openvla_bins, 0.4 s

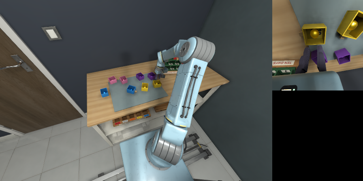R 182 -112 818, -8 69 72, -93 20 -30, 21. Base. Camera 626, 0 -66 -75

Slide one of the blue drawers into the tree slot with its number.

110 142 102 155 66 101 74 128 128 128
